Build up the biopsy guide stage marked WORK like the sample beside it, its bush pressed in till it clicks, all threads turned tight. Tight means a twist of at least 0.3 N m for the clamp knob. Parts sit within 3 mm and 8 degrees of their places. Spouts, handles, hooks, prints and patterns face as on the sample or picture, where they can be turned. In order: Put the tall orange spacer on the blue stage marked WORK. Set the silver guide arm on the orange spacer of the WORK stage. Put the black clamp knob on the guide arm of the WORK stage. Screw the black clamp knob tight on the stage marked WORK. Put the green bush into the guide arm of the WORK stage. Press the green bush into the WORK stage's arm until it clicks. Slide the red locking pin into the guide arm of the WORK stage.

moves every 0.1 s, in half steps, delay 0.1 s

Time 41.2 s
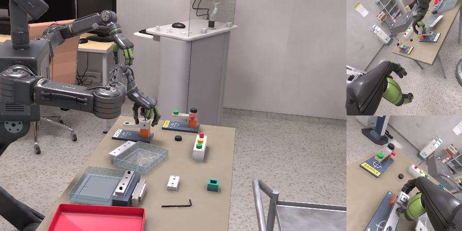C522 R484673656499600502599501485051t515513624i523579626m506580625r490541560l478541553e456627583 L449642758500600500423500563053t515487624i523419625m506419625r490460566l478461559e364620786

Rt500501500i501499500r500500502l501498503
R498494498t500504501l501499503
R498478498r500500502
R500456498500496500500r500500502
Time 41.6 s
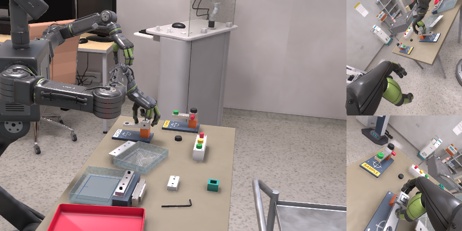C522 R484673656499600502599501485050t515513624i524578626m506578625r490541563l479539558e456627583 L449642758500600500423500563053t515487624i523419625m506419625r490460566l478461559e364620786

R512438498498486498500r500500502l500500501e499460494 Le500502500
R531432498498476498500r500500502
R563456500498470500500
R590488504500468500500
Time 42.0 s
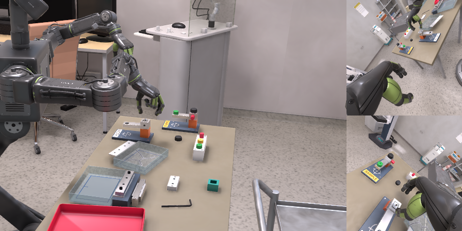C522 R489661657500600501600500497048t515515625i524578626m506578625r490541565l479539559e455620581 L449642758500600500422500563053t515487624i523419625m506419625r490460566l478461559e364621786

R600522503500468500500
R596542503498468498500
R582558503498468498500e502526512
R566564503501470496500
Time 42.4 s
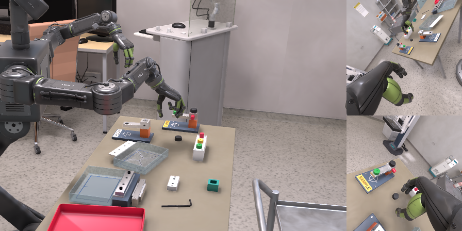C522 R509666657499600499598501521048t515515625i524578626m506578625r490541565l479539559e456623582 L450642758500600500423500563053t515487624i523419625m506419625r490460566l478461559e364621786

R544556502501478496500
R522544499500486498500
R506524499
hold
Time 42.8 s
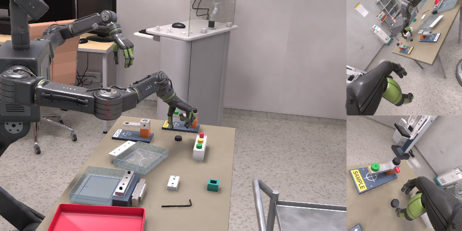C522 R518677658500600499594501535048t515515625i524578626m506578625r490541565l479539559e456629584 L449642758500600500423500563053t515487624i523419625m506419625r490460566l478461559e364621786

R498498500500498498500
hold
R498500498500500500500
R499502496
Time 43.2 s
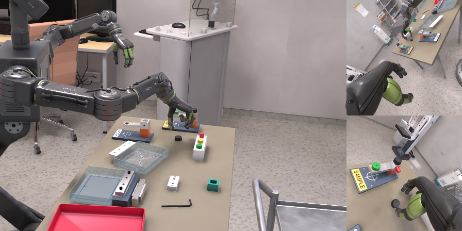C522 R518677658500600499593500536048t515515625i524578626m506578625r490541565l479539559e456629584 L449642758500600500423500563053t515487624i523419625m506419625r490460566l478461559e364621786

R497512496
R497526496
R497534496
R499534496502502500500
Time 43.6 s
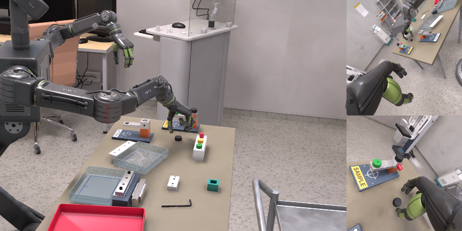C522 R518682658500600499593500536048t515515625i524578626m506578625r490541565l479539559e455631583 L449642758500600500422500563053t515487624i523419625m506419625r490460566l478461559e364621786

R499530496
R498526498
R498514500
hold
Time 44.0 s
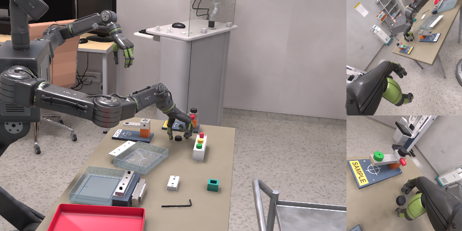C522 R518688657500600500594500535048t515515625i524578626m506578625r490541565l479539559e455635583 L449642758500600500423500563053t515487624i523419625m506419625r490460566l478461559e364621786

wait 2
Rt500505500i500494500m500495500 Lt500495500i500505500m500505500
R498498498
Rt500505500i500494500m500495500 Lt500495500i500505500m500505500
Rt500505500i500494500m500495500 Lt500496500i500505500m500505500
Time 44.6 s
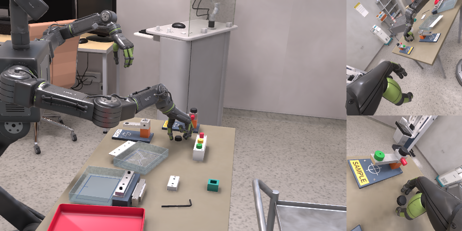C522 R518688658500600500594500535041t515518625i524574626m506574625r490541565l479539559e455635584 L449642758500600500423500563046t515484624i523423625m506422625r490460566l478461559e364621786

Rt500505500i500494500m500495500 Lt500496500i500505500m500505500
Rt500505500i500494500m500495500 Lt500496500i500504500m500505500
Rt500505500i500494500m500495500 Lt500496500i500504500m500505500
Rt500505500i500494500m500495501 Lt500496500i500504500m500505500
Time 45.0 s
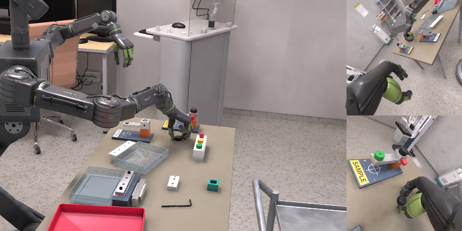C522 R518688657500600500594500535029t515523625i524567626m506569625r490541565l479539559e455635584 L449642758500600500423500563036t515479624i523429625m506428625r490460566l478461559e364621786

Rt499506499i500494499m500495500 Lt500496500i500504500m500505500
Rt500501500i499499500m500495500 Lt500496500i500504500m500505500
Rt501510497i499495498m500497498 Lt500496500i500504500m500505500
Rt502518495i498491497m500494497r500500497l500501498 Lt500496500i500504500m500505500
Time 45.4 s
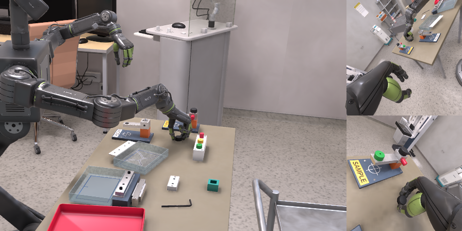C522 R518688657500600500594500535024t515525625i524563626m506564626r490541565l479539559e455635584 L449642758500600500423500563026t515475624i523433625m506434626r490460566l478461559e364621786

Rt502522493i498490496m500493496l501500497 Lt500496500i500504500m500506500
Ri498490497m499492497r500500497l501501497 Lt500496500i500504500m500506500
Ri498489497m499491497r500500497l501501497 Lt499496500i500504500m500506500
Rm499491496 Lt499496500i500505500m500506500
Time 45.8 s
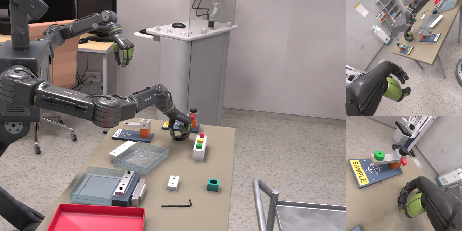C522 R518688657500600500594500535021t515527624i524563625m506565625r490541563l479539557e455635584 L449642758500600500423500563015t516470624i523438625m506441626r490460566l478461559e364621786

Rt502519495m500490496r500500497l500500498 Lt500495500i500505500m500506500
Rt502516496i499490497m500492497r500501497l500500498 Lt500495500i500505500
Rt502515496i499491497l500500498 Lt500495500i500505500
Rr500501497l500501498 Lt500495500i500505500
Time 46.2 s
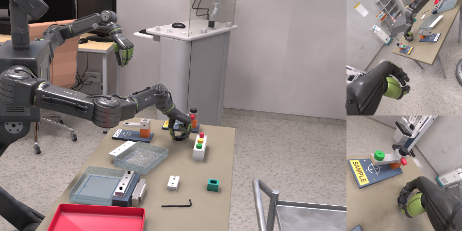C522 R518688657500600500594500535021t515527624i524562626m506564625r490541559l479540554e455635584 L449642758500600500423500563004t515465624i523444625m506448626r490460566l478461559e364621786

R498488498500498500500 L502500488496500499500t500495500i500504500
R498472498 L506506473490498501500t500495500
R496448497500492500500r499501499l500501499 L513512449482496502500t500496499i500502499m500502499
R492428497500482500500e502462488 L520520428473494503500t501490496i499506498m500505497r500499498l501499498
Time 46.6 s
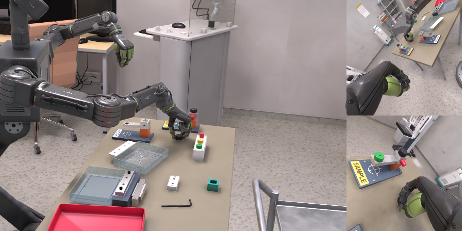C522 R518686657500600500593500536021t515527624i524562626m506564625r490542557l478541552e455634583 L450643755500600496422502563000t515460625i524449626m506449626r490460566l478461559e364621786

R480418495500476500500e500458482 L524526414467494504500t502483493i498509496m499509495r500500497
R458418494500472500500e497462473 L524528408463494503500t501491496i498505498m500505497r500500497l501499497
R438426498500470500500e493466465 L525528406461492503500t500498499i499502499m500501499r500500497
R426434496502470500500t503517495 L525528406463492503500m500501500r500500497l500500498
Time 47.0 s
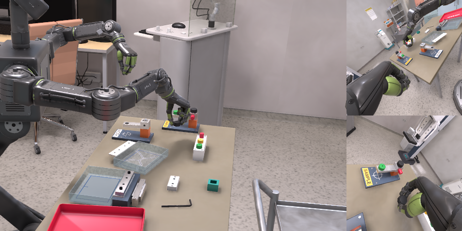C522 R513670657500600499586500550021t515527624i524562626m506564625r489543556l478542551e455626579 L455649738498597474419514557000t515457624i524450625m506451625r490460564l479460557e368621786

R416452497502470502500t503519495i498490497m500491497 L525528406463492503500r500500497l500500498
R408470496500470502500t504521494i498489497m500490496 L527530407461492503500r500499498
R410488496500472502500t504522493i498489496 L529530407462492501500
R420498497502476502500i498488496 L527530407464492501500e549516492
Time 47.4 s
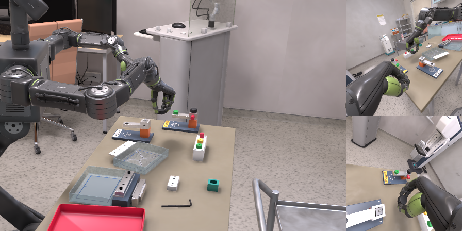C522 R496660657500600500573500568021t515527624i524562626m506564625r489543556l478542551e452623570 L461655717498586449416526547000t515458624i524450625m506450625r490460560l479460555e375624786

R442510496500482502500t503522493 L522530408466494501500e554518489
R472522498500490500500t503519495i498490497m499491497 L520532412469494502500e554526487
R492524499t502516496i498492497m499493497 L513538419475494503500e550534485
R498512498 L506540426484496502500e547536482
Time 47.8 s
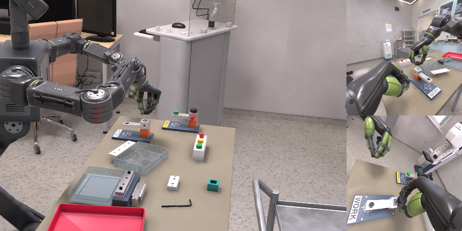C522 R484662657500600500563500577021t515527624i525562626m506564625r489543556l478542551e450624565 L467661697500570429413535535000t515458624i524450625m506450625r490459560l479460555e386628784

L499538435490498499500
L492540440
L489542444
L491542446
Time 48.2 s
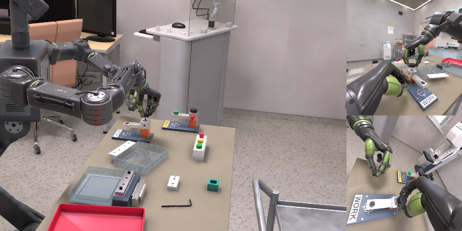C522 R484664657499600500563500577021t515527624i524562625m506564625r489543556l478542551e450625565 L468670683500564423412537530000t515458624i524450625m506450625r490459560l479460555e395635780

L490538452
L493530461
L494520473
hold
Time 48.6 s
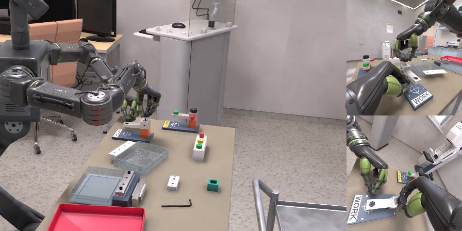C522 R484664657499600500563500577021t515527624i524562625m506564625r489543556l478542551e450625565 L466679673501564423413538530000t515458624i524450625m506450625r490459560l479460555e404636776

hold
L498498500
hold
R498500500
R496504499
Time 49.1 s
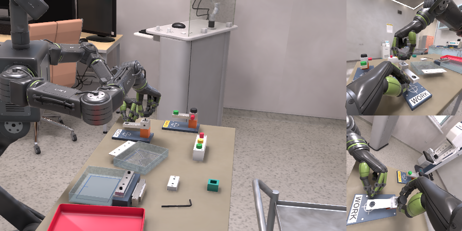C522 R484664657499600500563500577021t515527624i524562625m506564625r489543556l478542551e450625565 L466680671501564423413538530000t515458624i524450625m506450625r490459560l479460555e405636775

R494506499
R496506499
R498508500
R498508500
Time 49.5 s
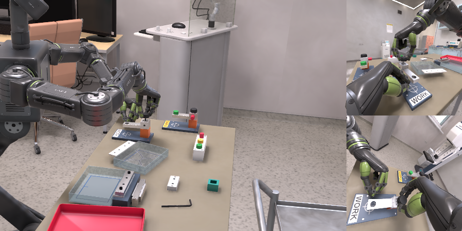C522 R484665657500600500563500577021t515527624i524562625m506564625r489543556l478542551e450626565 L466680671501564423413538530000t515458624i524450625m506450625r490459560l479460555e405636775

R498506498
hold
hold
hold
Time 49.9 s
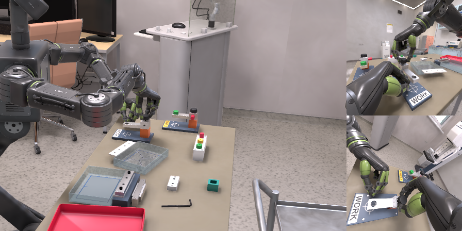C522 R484667657499600500563500577021t515527624i524562625m506564625r489543556l478542551e450627565 L466680671501564423413538530000t515458624i524450625m506450625r490459560l479460555e405636775

R498502500
R498506500
R498506500
R498504498500502500500
R498502498500516500500t502519494m500493497
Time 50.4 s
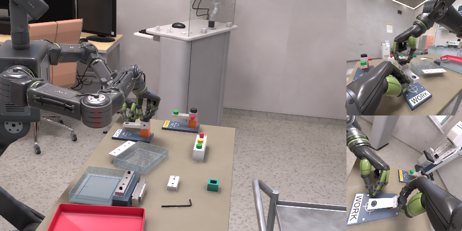C522 R484668657499600500563500577021t515527625i524562625m506564625r489543556l478542551e450627565 L466680671501564423413538530000t515458624i524450625m506450625r490459560l479460555e405636775

R498502498500534500500t502518495
R498502500500562500500t503520495i498491498m500492497
R500502500500586502500t503521493i498490497m500490496e518490543
R500502498500596502500t504522493i498489497
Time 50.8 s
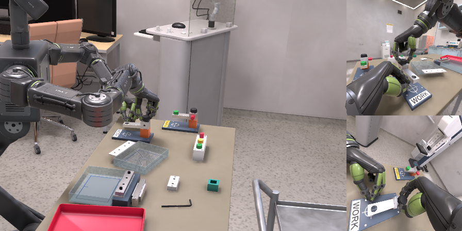C522 R484668657499600500581500559021t514527624i524562625m506564625r489543556l478542551e451627567 L466680671501564423413538530000t515458624i524450625m506450625r490459560l479460555e405636775

R500502498500600500500
R500502498498600500500e522496590
R498504498498598502500e516470591
R498504498498588502500e510448576
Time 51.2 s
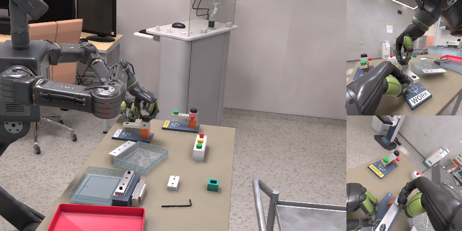C522 R484668657499600501600501492020t514527624i524562625m506564625r489543556l478542551e456625582 L466680671501564423413538530000t515458624i524450625m506450625r490459560l479460555e405636775

R496504497498572500500e504446563
R497502496498544500500
hold
hold
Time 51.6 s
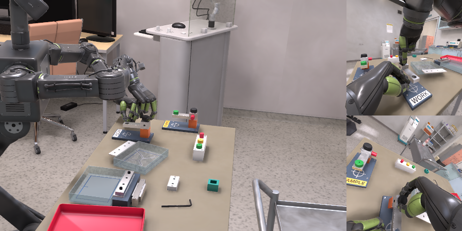C522 R484668657500600500583500445020t514528624i524562626m506564625r489543556l478542551e457616595 L466680672501564423413538530000t515458624i524450625m506450625r490459560l479460555e405636775

Rt504517495i498492497m499492497e499490504 L499498492
Rt501506499i499497499m500497499 L499498490
Rt500499500i500501500m500501500e498484500 L500498488502498500500
R499504496t499497500i500503500m500503500 L500498488
